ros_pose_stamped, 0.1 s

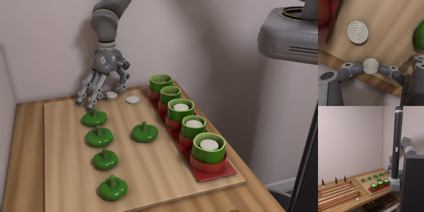R 654 152 23, 1 2 -100, 34 94 2, 37, tips 0 -32 158, 30 113 166, 0 28 160, -30 114 165. Base. Camera 62 1021 569, 36 -79 -50, -91 -41 -1
pose: {position: {x: 0.6543, y: 0.1523, z: 0.0227}, orientation: {x: 0.171, y: 0.985, z: 0.011, w: 0.001}}
gripper: {position: 0.0365}
thumb: {thumb_x: 0.0000, thumb_y: -0.0318, thumb_z: 0.1584}
index: {index_x: 0.0303, index_y: 0.1133, index_z: 0.1661}
middle: {middle_x: 0.0000, middle_y: 0.0280, middle_z: 0.1599}
ring: {ring_x: -0.0303, ring_y: 0.1144, ring_z: 0.1651}
base: {forward: 0.0000, left: 0.0000, turn_left: 0.000}

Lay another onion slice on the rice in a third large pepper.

pose: {position: {x: 0.6508, y: 0.1507, z: 0.0356}, orientation: {x: 0.171, y: 0.985, z: 0.012, w: 0.002}}
gripper: {position: 0.0219}
thumb: {thumb_x: 0.0000, thumb_y: -0.0283, thumb_z: 0.1572}
index: {index_x: 0.0303, index_y: 0.1053, index_z: 0.1711}
middle: {middle_x: 0.0000, middle_y: 0.0228, middle_z: 0.1582}
ring: {ring_x: -0.0303, ring_y: 0.1064, ring_z: 0.1701}
base: {forward: 0.0003, left: 0.0000, turn_left: 0.000}
